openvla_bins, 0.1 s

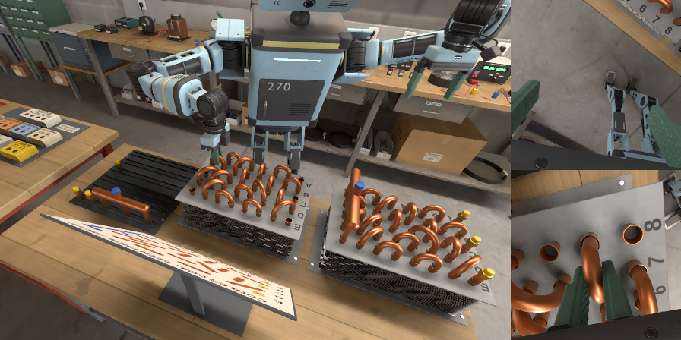R -131 -38 809, -4 74 67, 34 -62 71, 14. L 495 -217 664, -4 74 68, -100 -1 -6, 110. Base. Camera 705, 5 -74 -67

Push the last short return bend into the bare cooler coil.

128 130 130 128 128 128 1 128 128 128 128 128 128 255 128 128 128
